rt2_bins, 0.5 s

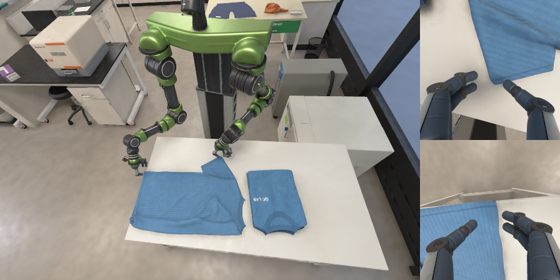R 463 -324 883, 0 0 -100, -97 -24 0, 43, tips 0 -31 146, 12 29 147, -12 30 147. L 204 138 874, 2 5 -100, 45 -89 -3, 44, tips 0 31 146, 12 -29 146, -12 -30 146. Base. Camera 775 346 1960, -50 -25 -83, -34 94 -8

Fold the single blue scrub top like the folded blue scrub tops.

0 128 128 128 128 128 128 167 128 128 128 128 128 128 128 128 128 126 122 127 120 132 143 166 128 128 128 128 128 128 128 128 128 128 128 128
